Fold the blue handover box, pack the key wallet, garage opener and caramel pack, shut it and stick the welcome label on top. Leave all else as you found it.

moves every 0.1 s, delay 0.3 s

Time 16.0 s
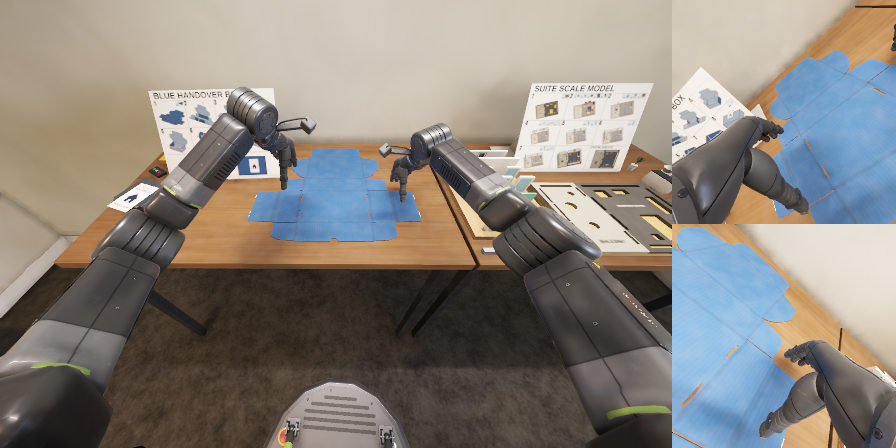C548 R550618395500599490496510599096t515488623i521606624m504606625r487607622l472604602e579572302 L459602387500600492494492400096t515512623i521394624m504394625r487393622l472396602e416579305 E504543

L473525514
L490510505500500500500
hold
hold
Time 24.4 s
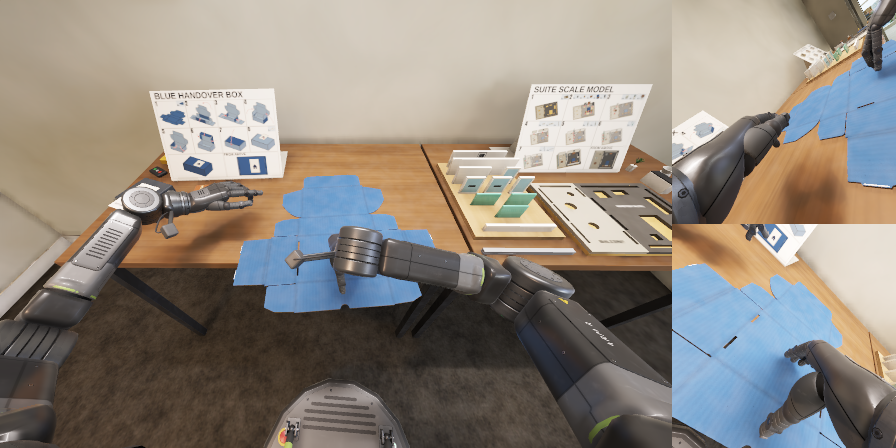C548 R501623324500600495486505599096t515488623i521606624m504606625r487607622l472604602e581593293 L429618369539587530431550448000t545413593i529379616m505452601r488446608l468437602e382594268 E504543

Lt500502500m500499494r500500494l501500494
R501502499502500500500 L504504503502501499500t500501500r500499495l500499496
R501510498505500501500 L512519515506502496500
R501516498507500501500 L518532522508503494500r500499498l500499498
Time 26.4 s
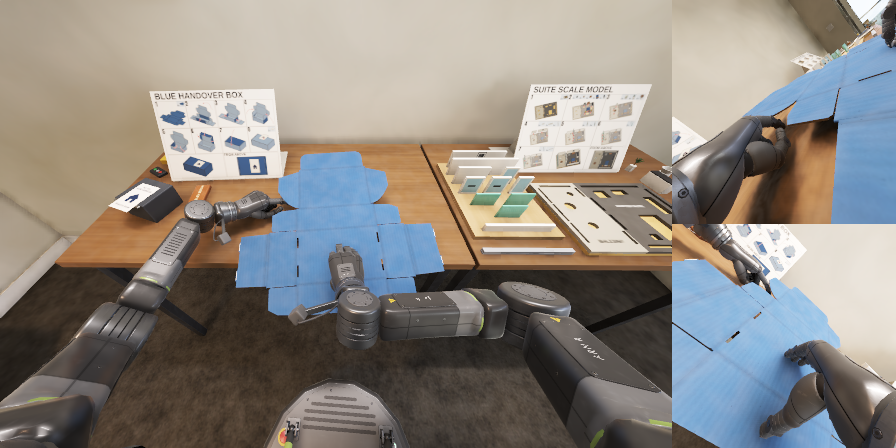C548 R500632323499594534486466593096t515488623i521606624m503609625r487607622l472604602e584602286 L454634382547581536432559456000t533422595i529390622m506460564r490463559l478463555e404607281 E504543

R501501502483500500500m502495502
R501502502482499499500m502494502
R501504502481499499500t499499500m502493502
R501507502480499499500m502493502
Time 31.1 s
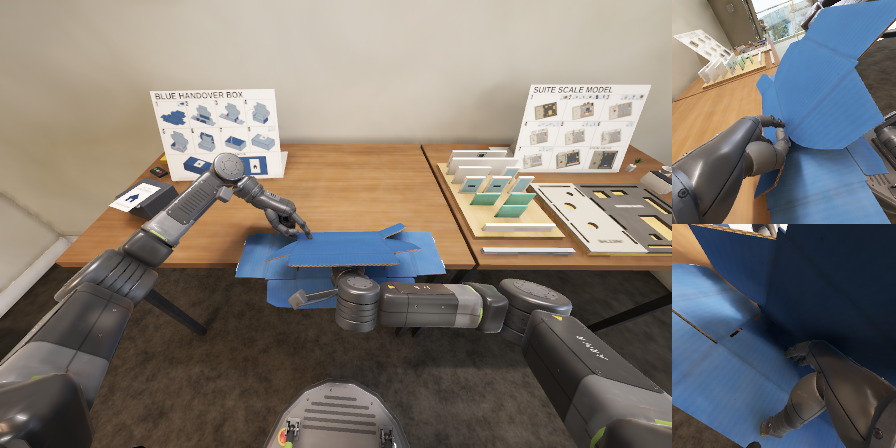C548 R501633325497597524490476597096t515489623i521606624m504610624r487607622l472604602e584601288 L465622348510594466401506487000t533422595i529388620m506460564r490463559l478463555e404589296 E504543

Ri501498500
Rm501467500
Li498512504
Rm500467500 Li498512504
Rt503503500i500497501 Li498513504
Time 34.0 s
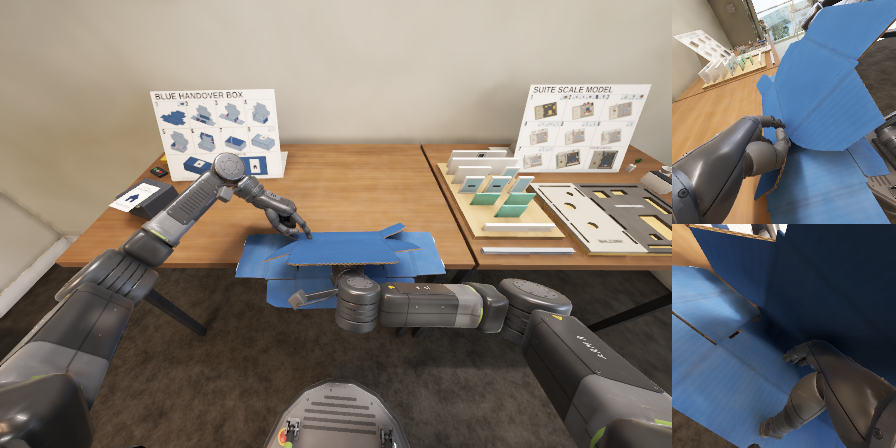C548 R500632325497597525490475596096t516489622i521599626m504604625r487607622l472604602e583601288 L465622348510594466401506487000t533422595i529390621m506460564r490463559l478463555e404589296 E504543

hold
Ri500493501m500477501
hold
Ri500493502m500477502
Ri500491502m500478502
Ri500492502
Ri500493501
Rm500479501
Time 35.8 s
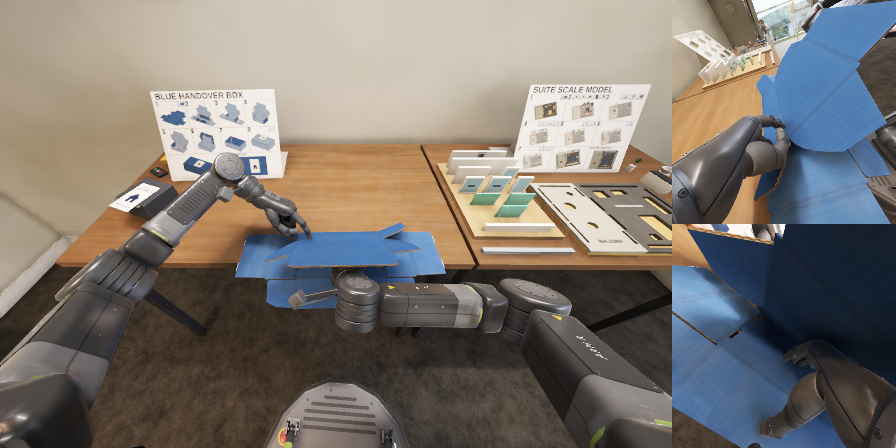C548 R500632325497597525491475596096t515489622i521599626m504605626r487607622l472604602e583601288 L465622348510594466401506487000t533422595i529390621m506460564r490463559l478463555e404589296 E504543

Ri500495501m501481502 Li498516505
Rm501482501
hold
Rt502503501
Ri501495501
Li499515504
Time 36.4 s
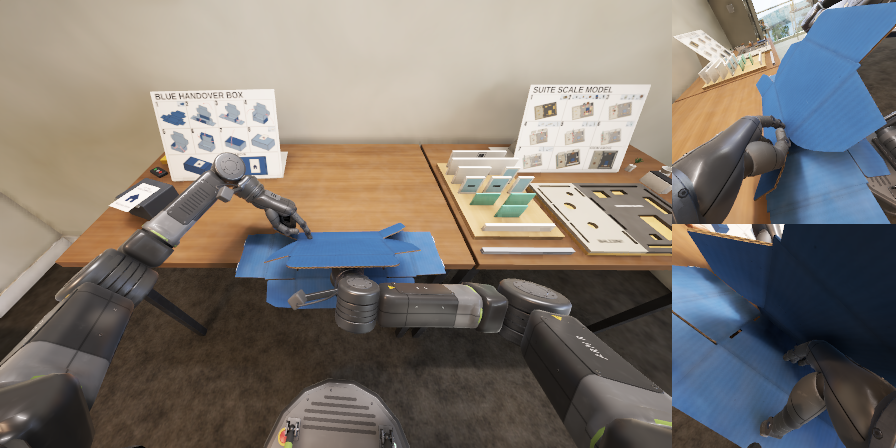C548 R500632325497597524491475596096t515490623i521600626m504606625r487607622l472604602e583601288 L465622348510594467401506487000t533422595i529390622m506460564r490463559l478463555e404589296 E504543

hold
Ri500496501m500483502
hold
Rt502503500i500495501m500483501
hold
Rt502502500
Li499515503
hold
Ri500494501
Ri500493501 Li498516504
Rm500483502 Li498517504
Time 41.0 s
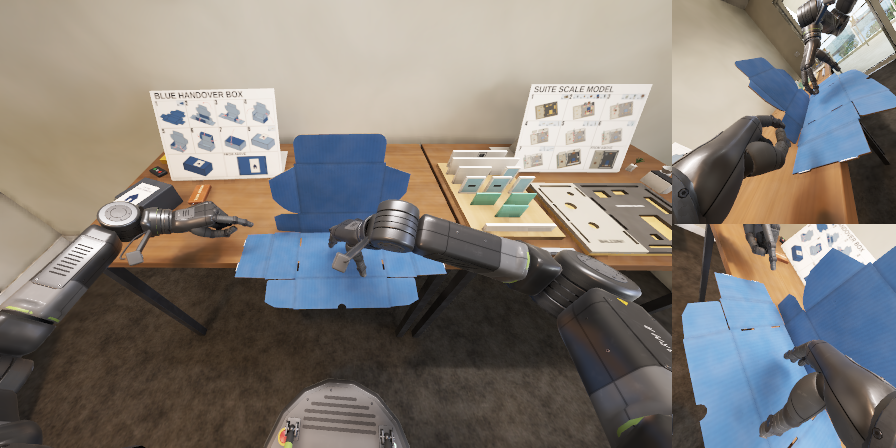C548 R507618330504600503427501569096t515488623i521603625m504606625r487607622l472604602e597583290 L428618342550581530423558472000t533422595i529390621m506460564r490463559l478463555e373590249 E504543

R510496508502468499500 L499498484504497497500
R512496510503464499500
R512496512503462499500
R509496509502471500500
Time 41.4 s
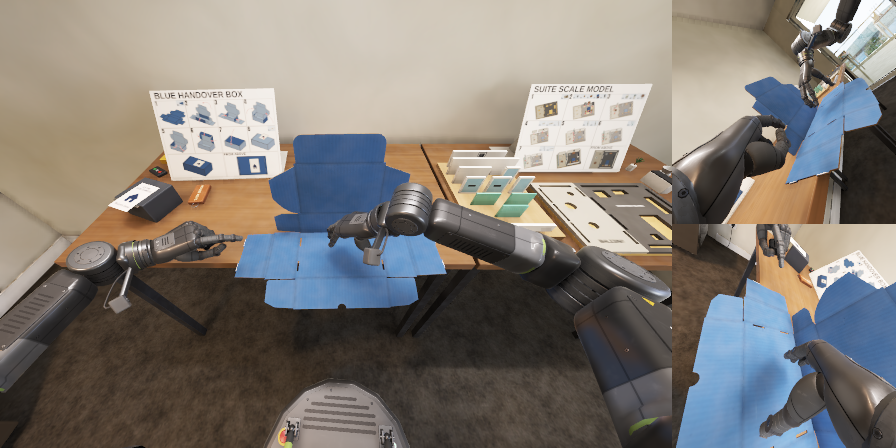C548 R510617334504600507407501538096t515488623i521603625m504606625r487607622l472604602e601579290 L427616332554573543430567474000t533422595i529390621m506460564r490463559l478463555e373594232 E504543

R504497504501485500500
hold
hold
R501500498500500500500
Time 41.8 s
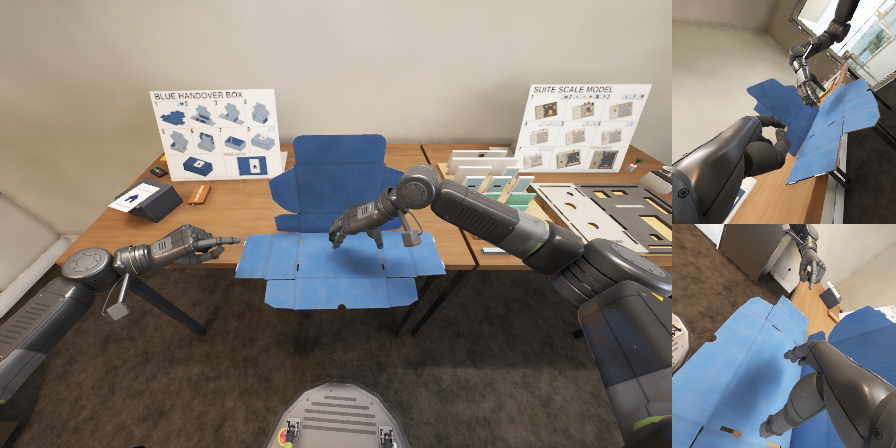C548 R513616337501599510400501501096t515488623i521603625m504606625r487607622l472604602e599577291 L427616331554573542430567474000t533422595i529390621m506460564r490463559l478463555e373594232 E504543

R501500499
B499500502
B492499512
B481497528
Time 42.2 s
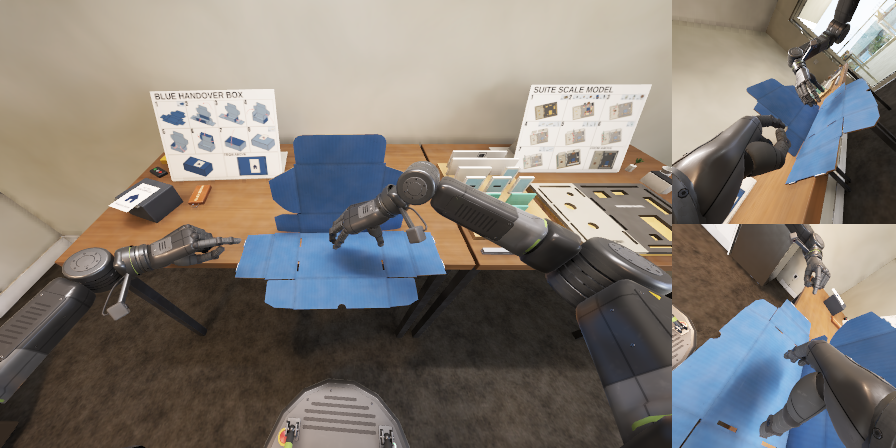C548 R513616337501599511400501499096t515488623i521604625m504606625r487607622l472604602e599577291 L427616332554573542430567474000t533422595i529390621m506460564r490463559l478463555e373594232 E504543

B474496538
B475496535
B485498521
hold
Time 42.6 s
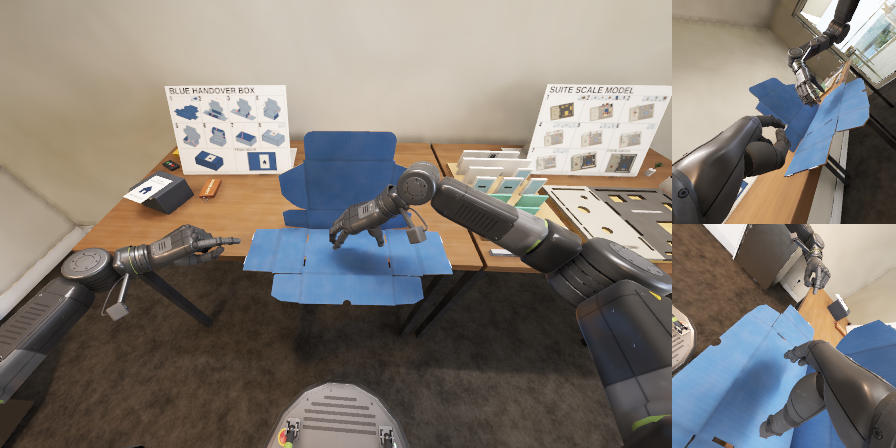C548 R513616336501599510400501499096t515488623i521604625m504606625r487607622l472604602e600577290 L427616331554573542430567474000t533422595i529390621m506460564r490463559l478463555e373594231 E504543

hold
hold
hold
hold
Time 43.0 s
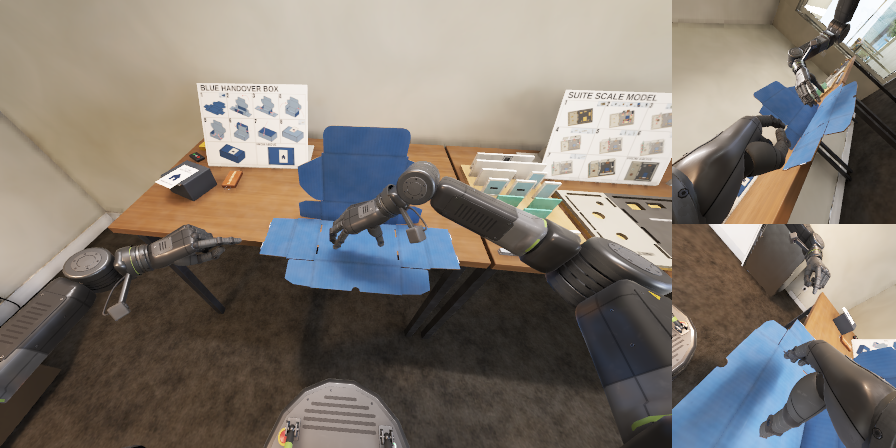C548 R513616338501599511400502500096t515488623i521604625m504606625r487607622l472604602e599578292 L427617332554573542430567474000t533422595i529390621m506460564r490463559l478463555e373595233 E504543

hold
R501499499
hold
hold
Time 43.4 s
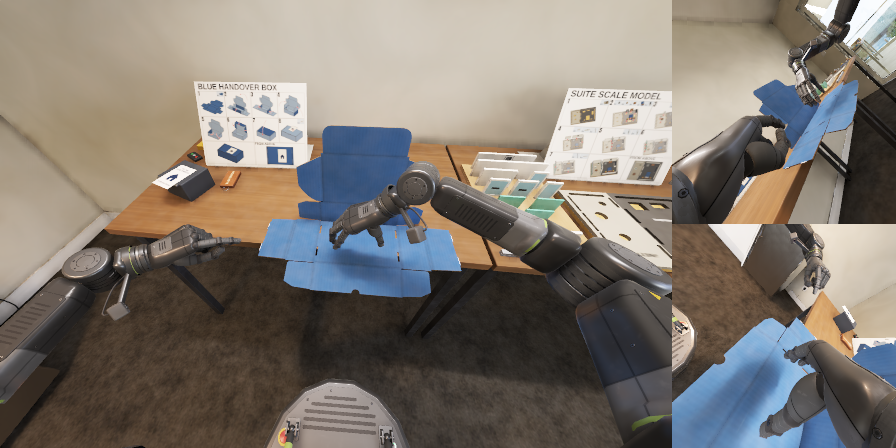C548 R513616337501599511400501499096t515488623i521604625m504606625r487607622l472604602e599577292 L427616332554573542430567474000t533422595i529390621m506460564r490463559l478463555e373595232 E504543

hold
hold
hold
hold
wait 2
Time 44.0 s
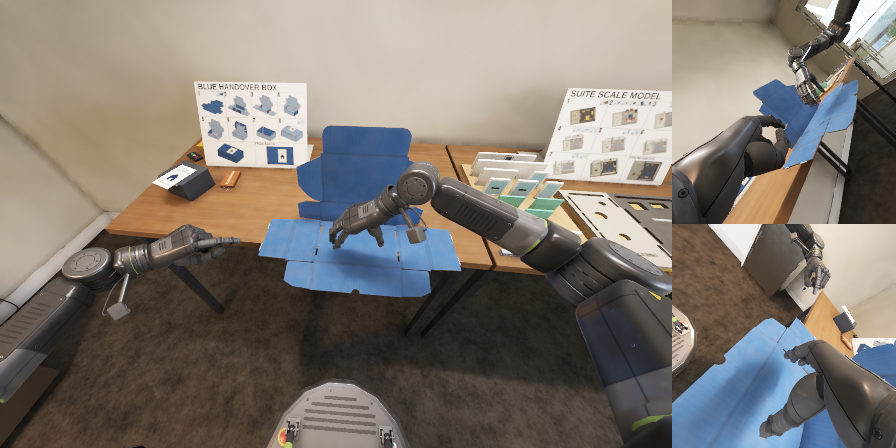C548 R513616337501599511400501499096t515488623i521604625m504606625r487607622l472604602e599577291 L427616332554573542430567474000t533422595i529390621m506460564r490463559l478463555e373594232 E504543

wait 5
Le506510499
Le514523499
Le521531500
Le525533502
Le527532504
Le529531506
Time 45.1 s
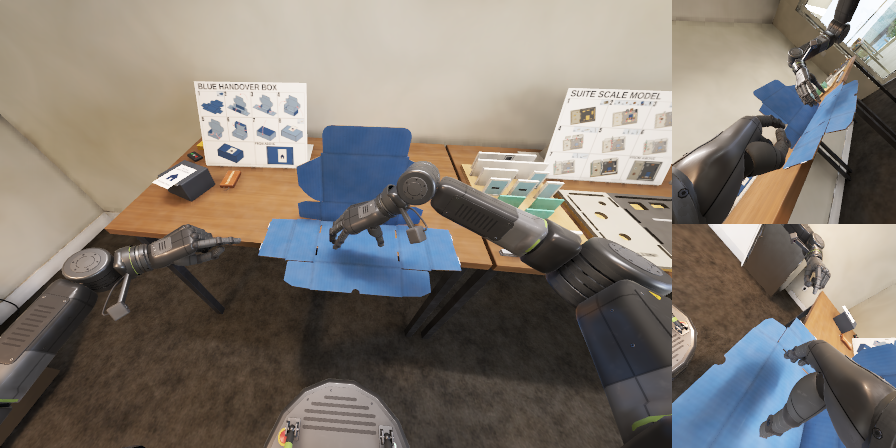C548 R513616337501599511400501499096t515488623i521604625m504606625r487607622l472604602e599578291 L427616331554573542430567474000t533422595i529390621m506460564r490463559l478463555e378602232 E504543

Le527527507
hold
hold
hold
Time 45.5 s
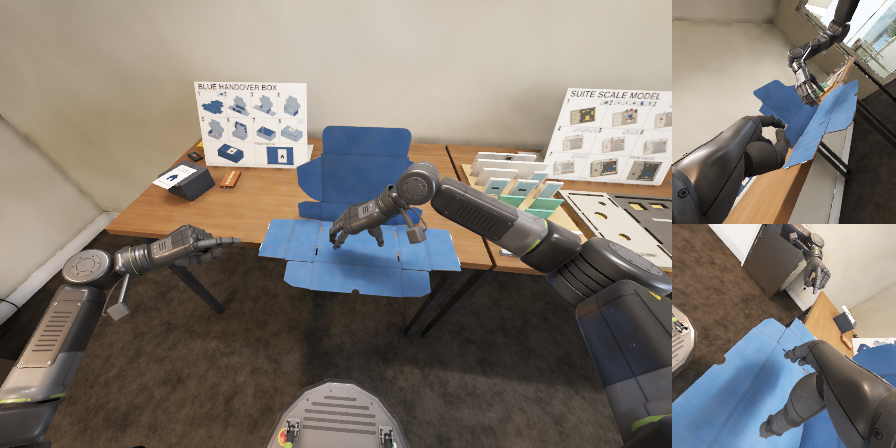C548 R513616337501599511400501499096t515488623i521604625m504606625r487607622l472604602e599577291 L427617331554572542431567474000t533422595i529390621m506460564r490463559l478463555e389614234 E504543

hold
hold
R513506514500503500500 L519509486506498495500
R525513528500507500500 L538519472512496489500
R533518535500509500500 L549525464514495486500
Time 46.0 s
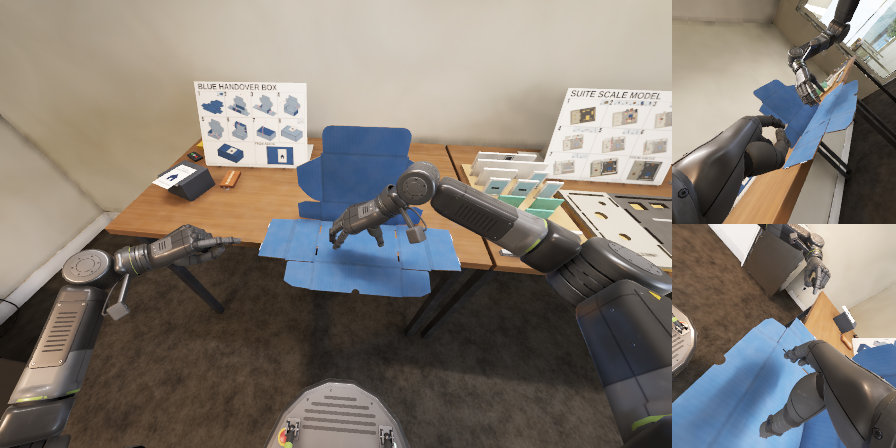C548 R513616337501599511400501499096t515488623i521604625m504606625r487607622l472604602e599577291 L427616331554573542431567474000t533422595i529390621m506460564r490463559l478463555e390615234 E504543

R531519533500509500500 L549525465515494486500
R520521523 L548528468514494486500
R509523511 L547531473513494486500e557510464
R502523502 L543533483510495489500e533501476
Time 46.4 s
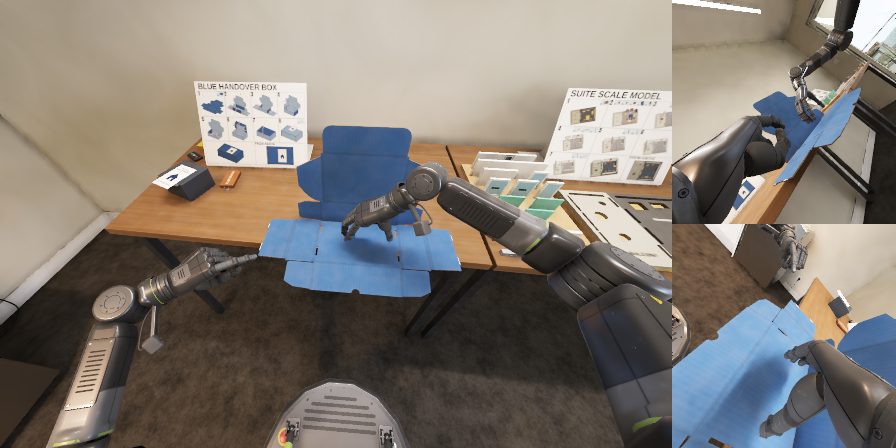C548 R525623351503599510401502511096t515488623i521604625m504606625r487607622l472604602e600579290 L446626319562552559446583484000t533422595i529390621m506460564r490463559l478463555e411627217 E504543

R500520500501501500500 L539536492507494491500e517499487
R500516499500501499500i500502499 L537539497505494492500e515502496
Ri500503499m499502501 L537541500504493493500e526506502
L537541502504493494500e537508508
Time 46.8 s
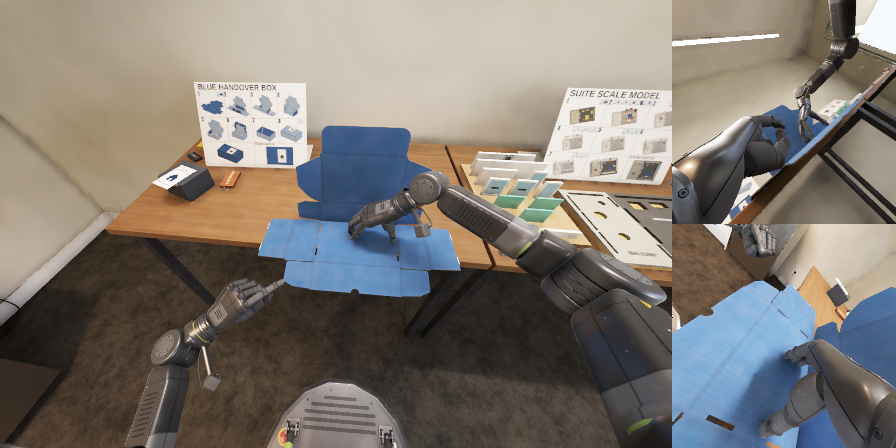C548 R525629353500599512401499512096t515488623i521604625m505605624r487607622l472604602e599583290 L463639314563533570461592492000t533422595i529390621m506460564r490463559l478463555e428629208 E504543

R501514500i501504499m499502502 L536538503504494494500e540507513
Ri501503499m498503502 L531529509503495494500e528507517
L525516516502496496500e514506520
Rt501501500m498503502 L514498521501498498500e503504515
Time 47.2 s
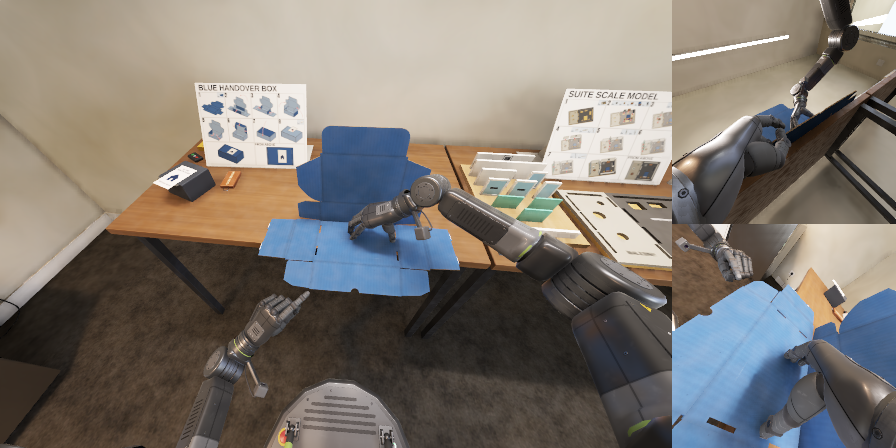C548 R525629353500599512401498512096t515487623i521606624m505605624r487607622l472604602e599583290 L475653314559525577469595494000t533422595i529390621m506460564r490463559l478463555e441632210 E504543

L505484519500499500500e498502507
Ri500499500m498504502 L499473510499500502500
Rm497504502 L498467501499500503500
Rt501502500 L497464500499500505500
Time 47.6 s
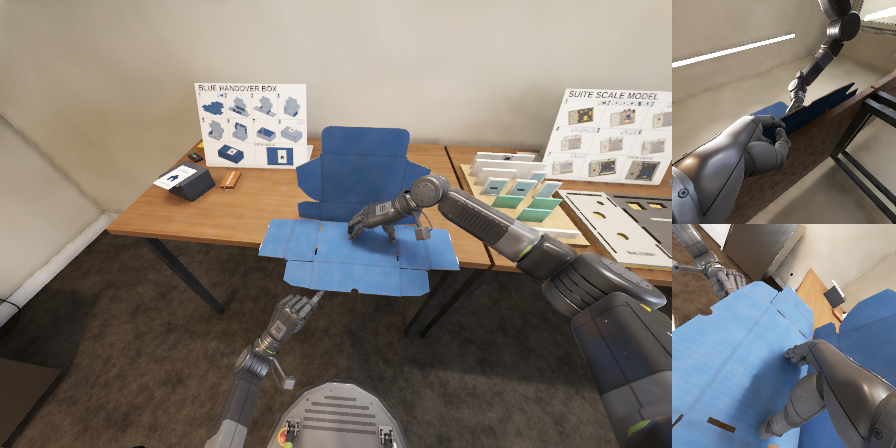C548 R525629353499599512401498512096t515487622i521607624m505605625r487607622l472604602e599583290 L482654320557520579473596495000t533422595i529390621m506460564r490463559l478463555e444634216 E504543

Rt501502500m497505501 L497463505499500506500
Rt501503500 L496464513498501509500i500496499
Rt502504501 L496466519497502511500i500492498
L496469524494503515500
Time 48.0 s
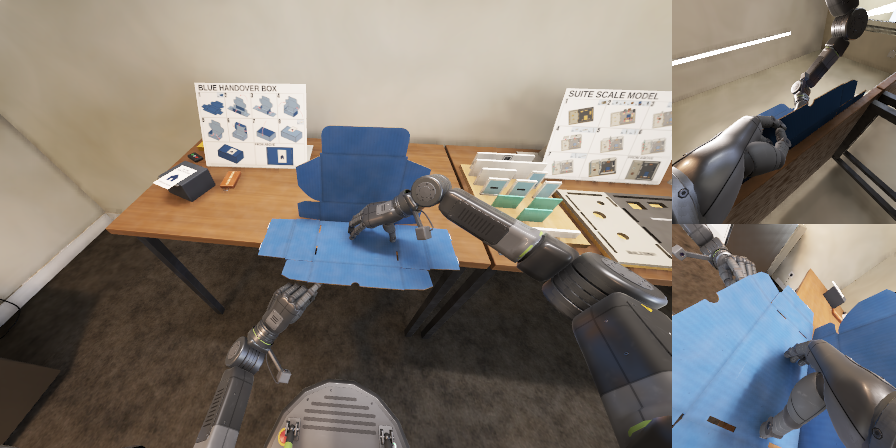C548 R525629353499599512401497512096t515488622i521606624m504606626r487607622l472604602e599583290 L481641321556526579466594493000t533422595i529397623m506460564r490463559l478463555e440632211 E504543

L495472527492504518500i499490497
L495480524491503518500i499491497
Rm502503501 L495487519491501516500i498491497e431476544
R500515498 L497490515491500514500i498491496e445474541
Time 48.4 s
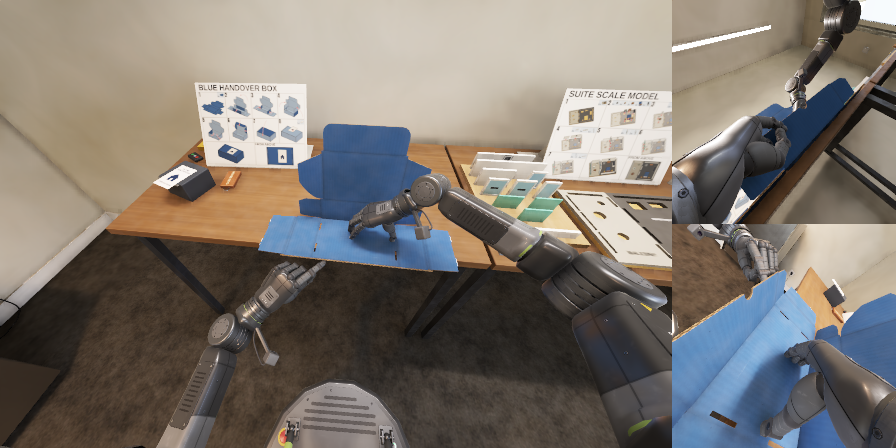C548 R525629354500599512401498513096t515489622i521606624m501607625r487607622l472604602e599583290 L480630329552542574447584489000t533422595i530395623m506460564r490463559l478463555e421631220 E504543

Rm503503501 L498491516491500514500i498492496e470483537
L498496524489499518500i497494497e498497537
Rm503503501 L497503531487497521500
Rm504503501 L497509526489496515500i498500500
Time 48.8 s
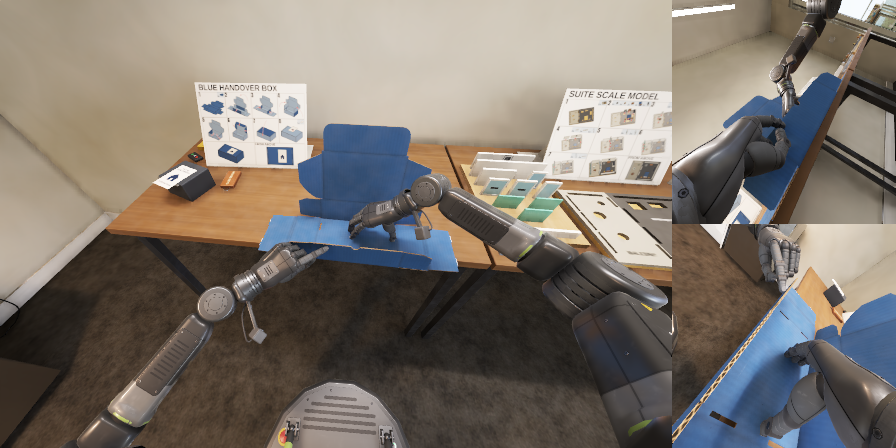C548 R525629354500599513401498513096t515489622i521606624m502607625r487607622l472604602e600583290 L479625335543560567430569483000t533422595i530387620m506460564r490463559l478463555e399622236 E504543

L498514516i498503502
Rm504502500 L499515508i498505503
L499513506i499507504
L500510504i500508504
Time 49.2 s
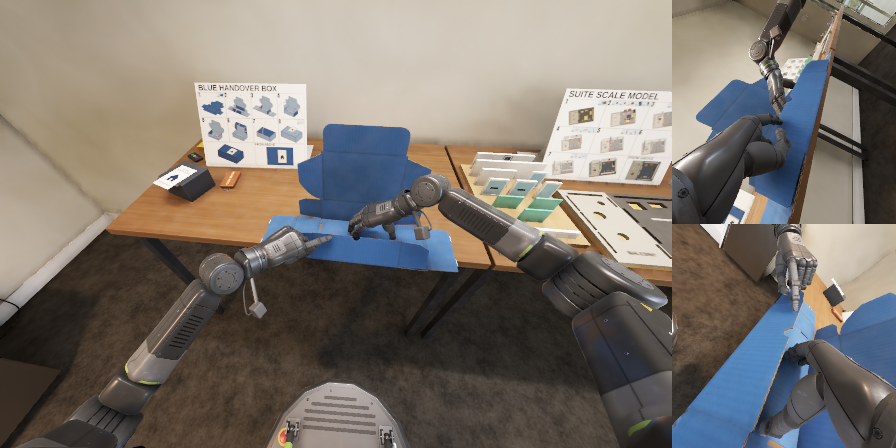C548 R525629354500599513401498513096t516490623i521606624m503607626r487607622l472604602e599583289 L477628343528575560419552473000t533422595i528379616m506460564r490463559l478463555e403623248 E504543

hold
Rt500502501m504501501 Li501510505
Li501512506
Rm505501501 Li501514506
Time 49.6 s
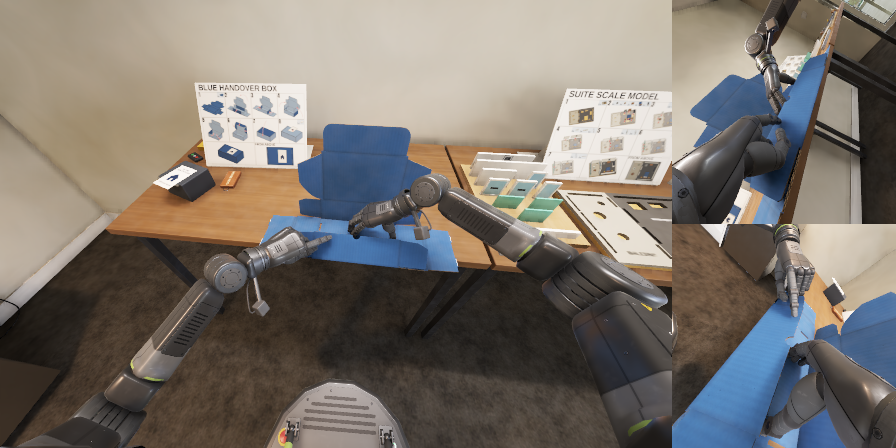C548 R525629354501599512401499514096t516490623i521606624m503607625r487607622l472604602e599583290 L478630344529574560419553473000t533422595i527379616m506460564r490463559l478463555e403624248 E504543

Rt500503500 L499505501499500502500i502515507
hold
Li502515506
Rt500503501 Li501517506
Rm505500501 Li501518506
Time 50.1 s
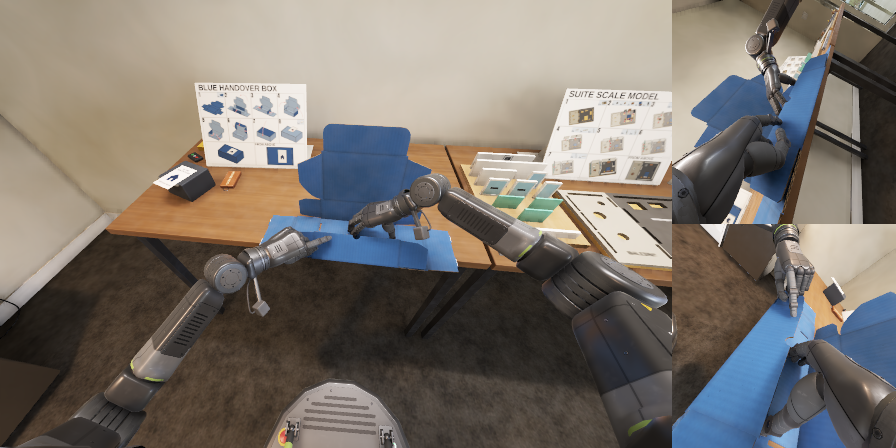C548 R525629354501599512401499514096t516490622i521606624m503607625r487607622l472604602e599583290 L478629344529574561419553474000t533422595i528381618m506460564r490463559l478463555e403624248 E504543

Rm505499502 Li500518506
Li500519506
Rm506499502 Li499520506
Li499521506
hold
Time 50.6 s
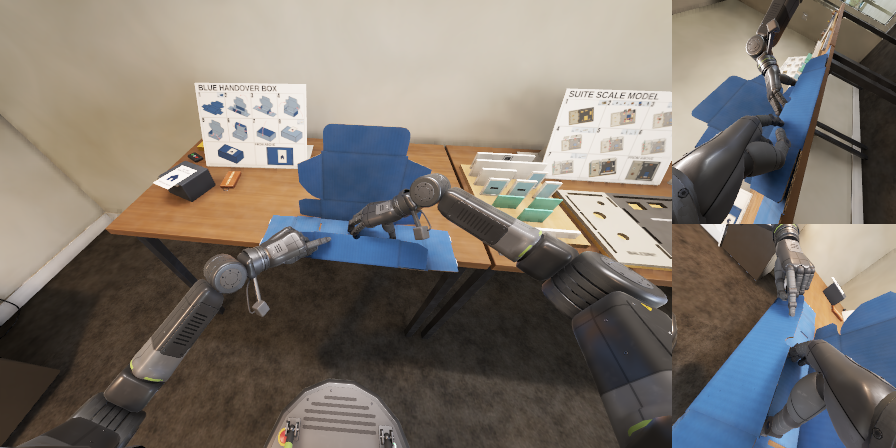C548 R525629354500599513401499514096t516490623i521606624m503607625r487607622l472604602e599583290 L478629344529574561420553474000t533422595i530386619m506460564r490463559l478463555e403624248 E504543

Li498521505
Li498521505
hold
Rm505498501 Li497521505
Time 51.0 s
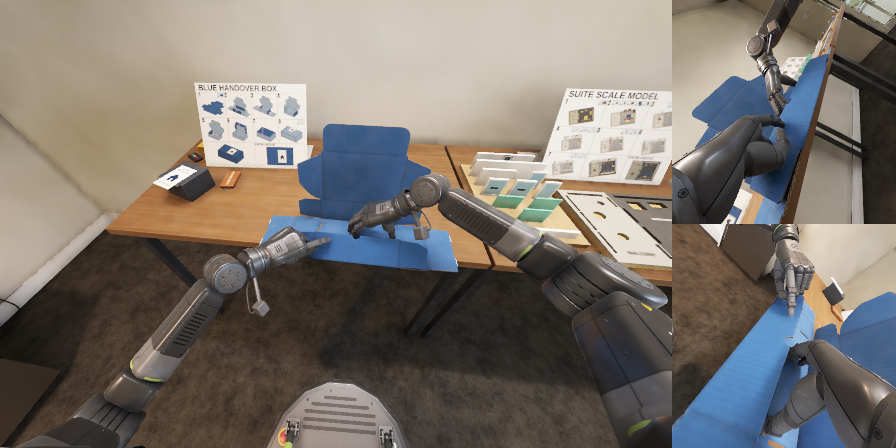C548 R525629354500599513401498514096t516490623i521606624m504607625r487607622l472604602e599583290 L478629344529574561420553474000t533422595i530388620m506460564r490463559l478463555e403623248 E504543

Rt499502500
Li497521505
Li497521505
Li497521505
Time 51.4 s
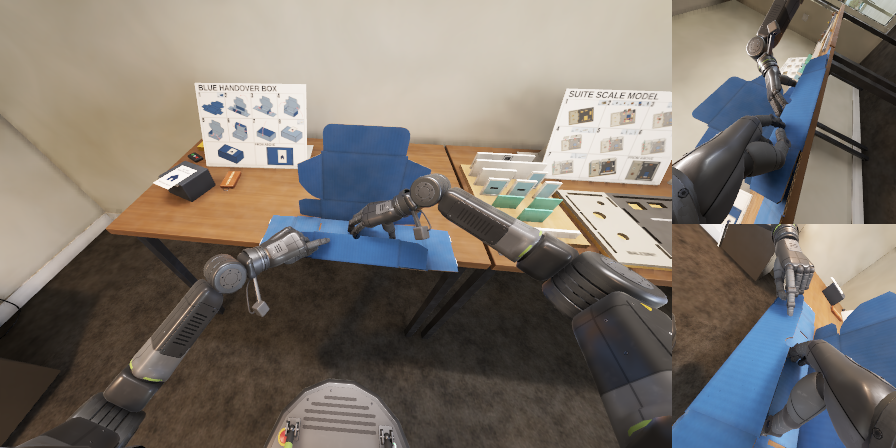C548 R525629354500599513401499514096t516490623i521606624m504607625r487607622l472604602e599583290 L478629344530574561420554474000t533422595i530390621m506460564r490463559l478463555e403623248 E504543

Rm506497502 Li497521505
hold
hold
Li497520505
Rm506496502
Li496519505
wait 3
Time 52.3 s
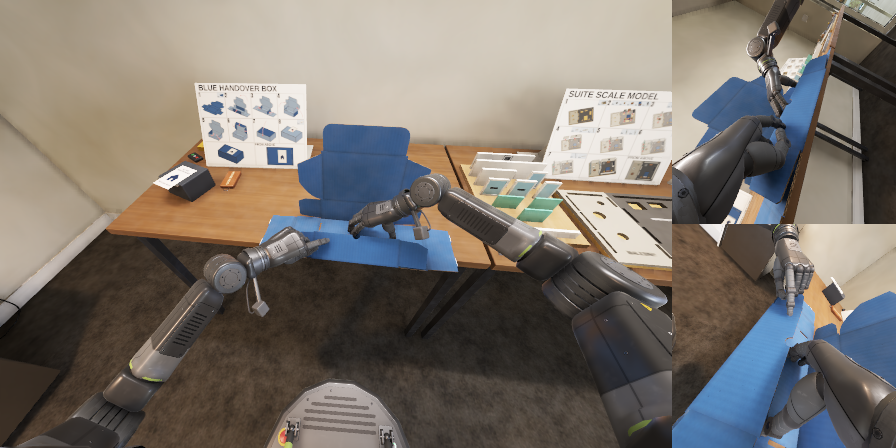C548 R525629354500599513401498515096t516490622i521606624m504607625r487607622l472604602e599583290 L478629344530574560419554475000t533422595i529391622m506460564r490463559l478463555e403623248 E504543

Li497518504
hold
Rt498503501m505495502
hold
Li497517504
Rm505495501
hold
Li497517504
hold
Li497517504
hold
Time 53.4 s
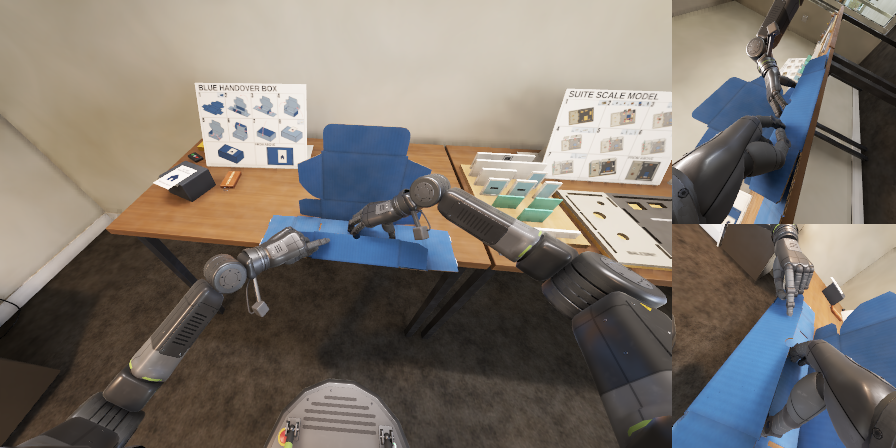C548 R525629354500599513401499515096t515489623i521606624m504607625r487607622l472604602e599583290 L478629344530574560419553475000t533422595i529391622m506460564r490463559l478463555e403623248 E504543

Li497516504
hold
Rt498503500m506495502
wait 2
Rt498504501m506495503 L497500498499499500500
L497490490501499498500
L497486481501499496500i498513503
Rm505495502 L498488474501499495500
L498494474500499496500i500502500
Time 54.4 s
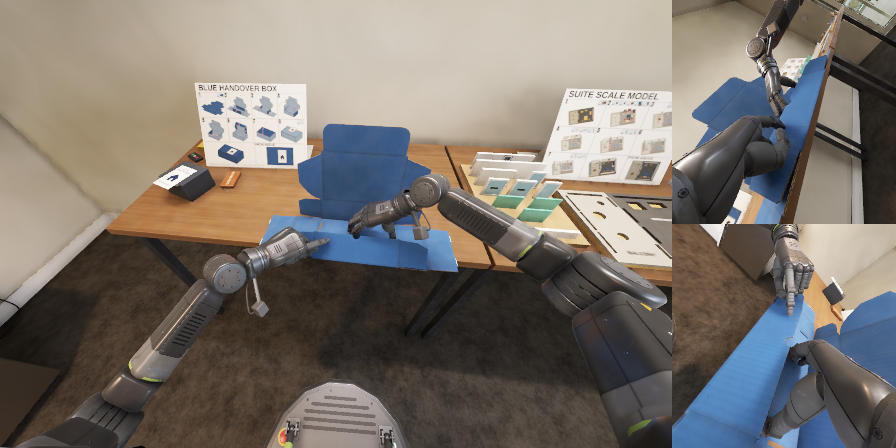C548 R525629354500599513401498515096t516489622i521606624m504607625r487607622l472604602e599583290 L478628343531573561420554475000t533422595i528397624m506460564r490463559l478463555e402623246 E504543

L498497478499499498500i500496499
Rt497504501m504495502 L499500484i501494499
L500501489i501491498e501501488
Rt497504500 L497497491498501501500i502489497e498499493
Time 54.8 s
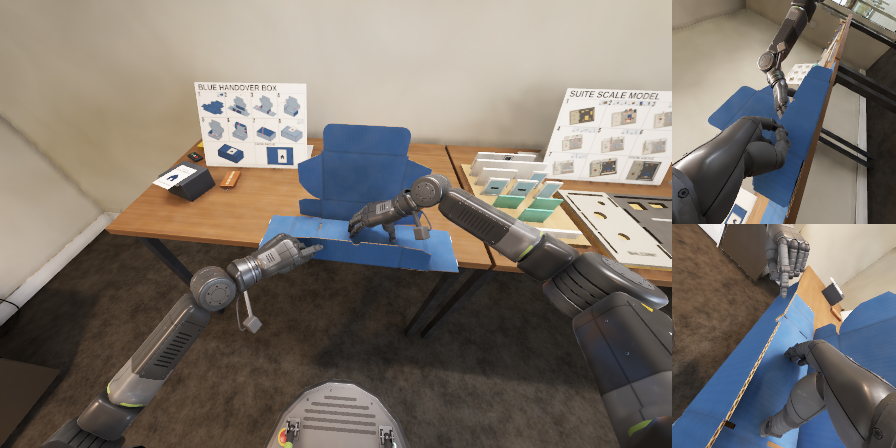C548 R525629354500599513401498515096t516489623i521606624m505606626r487607622l472604602e600583289 L477623332534571562424559474000t533422595i526405625m506460564r490463559l478463555e399622236 E504543

L493491491496502502500i502491497
Rm505496501 L487480492492503502500i501494498
Rt498504501 L481470495489503503500
L473468507485504504500
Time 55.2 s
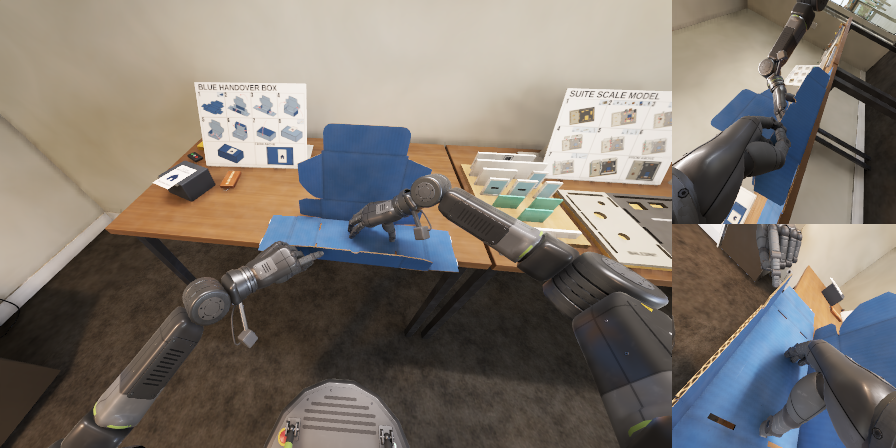C548 R525629354500599513401498514096t515489622i521606624m504606626r487607622l472604602e600583289 L476623328534572560423558474000t533422595i528394623m506460564r490463559l478463555e398621233 E504543

R501513496 L468473521482504504500
R501497495 L464482538481503504500e482471552
R501474493t499504501 L462489550481502504500e493475556
R500452493t501499501m503496502 L462493555481501504500e502477557
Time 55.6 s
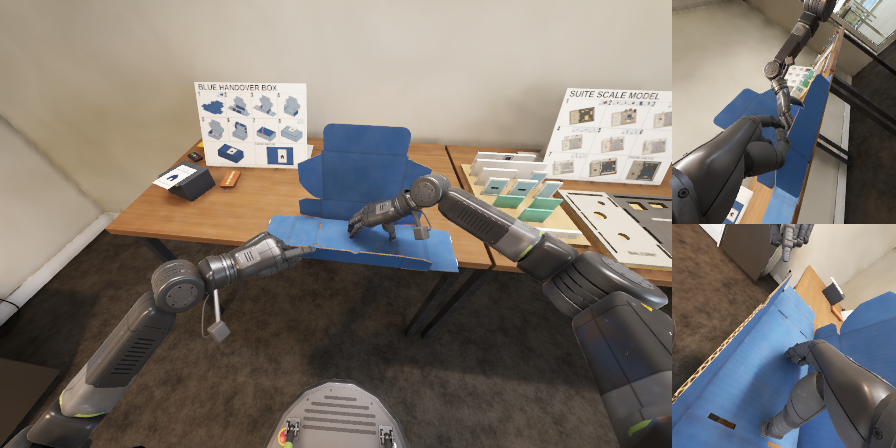C548 R525629354500599513401498514096t515489622i521606624m504606625r487607622l472604602e600583289 L468612327533582546419550469000t533422595i529390621m506460564r490463559l478463555e387612245 E504543

R500441494t501496500m499502500 L463493553482501504500e508476556
R499452489499508500500t502496500m498503499 L474494536487501503500
R499468485499518502500m496503498 L488497516494500502500
R499485482499526503500t501499500
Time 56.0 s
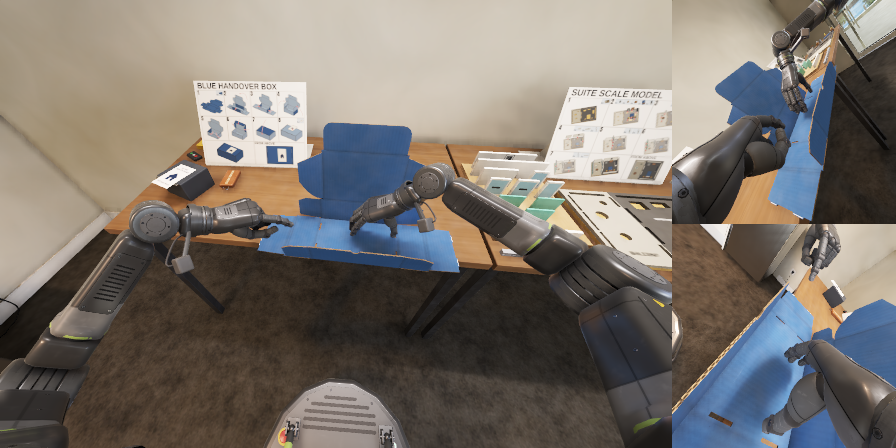C548 R525614350503599510401501513096t514490624i522606624m508603627r487607622l472604602e601576290 L451608347529594519416535459000t533422595i529390621m506460564r490463559l478463555e387602266 E504543

R499493482500528503500e516495488 L501499498
R498499482499529503500
R498500483499529503500
R498501483499530504500
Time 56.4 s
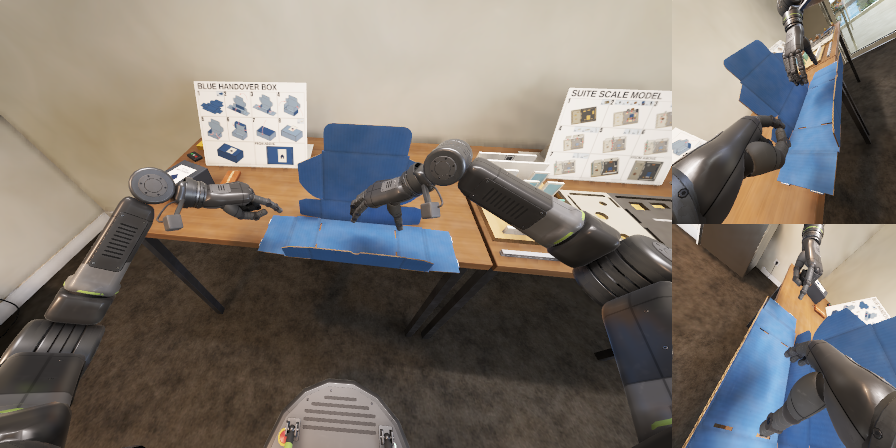C548 R525606345503600509409499542096t515488623i521606624m504606625r487607622l472604602e607572287 L447608351528595514415531457000t533422595i529390621m506460564r490463559l478463555e388600271 E504543

R498501483499530503500
R498500482499529503500
R498500482499529503500
R498501482499530503500
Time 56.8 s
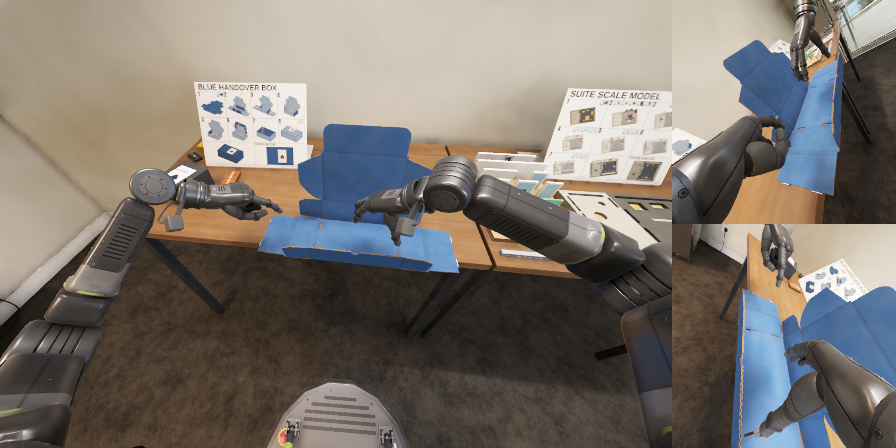C548 R524606339502600507430496571096t515488623i521606624m504606625r487607622l472604602e610573284 L447608351528595514415531457000t533422595i529390621m506460564r490463559l478463555e388600271 E504543

R498503483499529503500
R498517487499523503500e489513505
R500532492499516502500e493518499
R501530496500508500500
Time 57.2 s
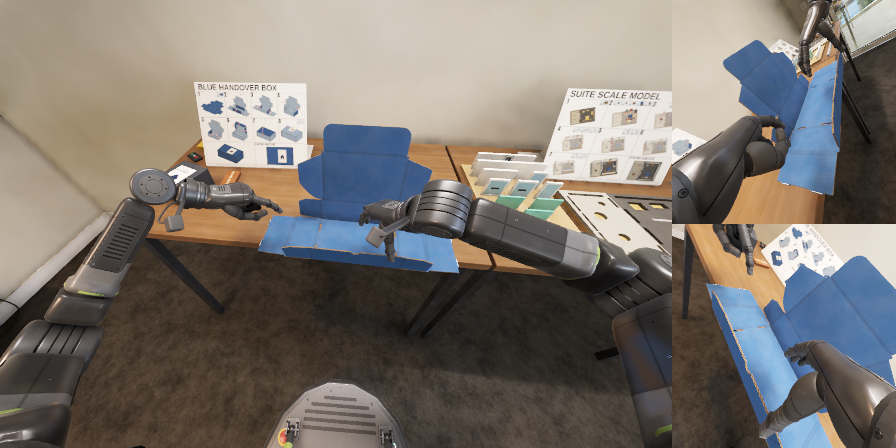C548 R523607332500600506464495593096t515488623i521606624m504606625r487607622l472604602e606577286 L447608351528595514415531457000t533422595i529390621m506460564r490463559l478463555e388600271 E504543

R501515498500503500500
hold
hold
hold
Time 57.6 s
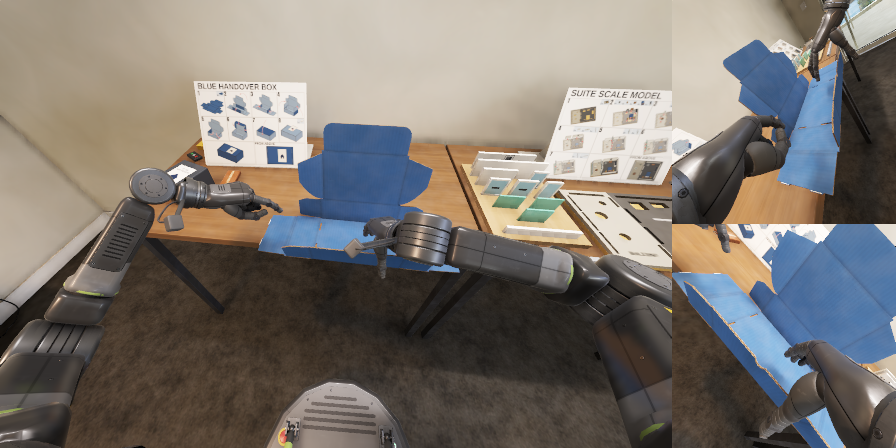C548 R523616329499600505482495598096t515488623i521606624m504606625r487607622l472604602e604582285 L447608351528595514415531457000t533422595i529390621m506460564r490463559l478463555e388600271 E504543

R498514505499502500500 L501506510497500500500
R497527510497504499500 L502512520493500500500
R497531510495504499500 L503515527491500501500
R499524507494502499500 L503514527491500501500
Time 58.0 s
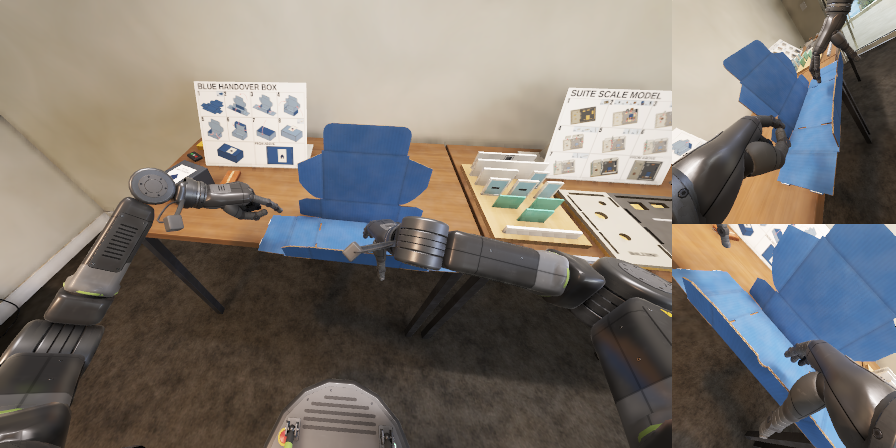C548 R522618330499600505483495598096t515488623i521606624m504606625r487607622l472604602e604583286 L447608353528595513415530456000t533422595i529390621m506460564r490463559l478463555e389600272 E504543

R500518502493500500500 L503514526492500501500
R501513500494500500500 L503514525492500501500
R501510498m500501501 L503514526492500501500
R502510498496500499500 L503515528491500500500
